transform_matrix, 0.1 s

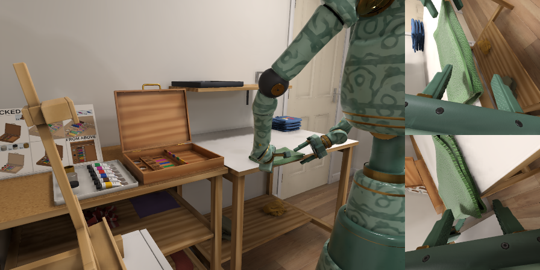R 399 -84 12, 44 74 -51, -24 -44 -86, 66. L 398 116 12, 42 -75 -50, -25 44 -86, 66. Base. Camera -347 945 397, 83 -51 -23, -53 -85 0
right matrix: 0.865 -0.244 0.438 0.399 -0.502 -0.445 0.742 -0.084 0.014 -0.862 -0.507 0.012; gripper: 0.066
left matrix: -0.871 -0.246 0.425 0.398 -0.491 0.441 -0.752 0.116 -0.003 -0.863 -0.505 0.012; gripper: 0.066
base: 0.000 0.000 0.000

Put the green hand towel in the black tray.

right matrix: 0.865 -0.244 0.438 0.400 -0.501 -0.445 0.742 -0.084 0.014 -0.862 -0.507 0.012
left matrix: -0.871 -0.246 0.425 0.398 -0.491 0.441 -0.752 0.116 -0.002 -0.863 -0.505 0.013
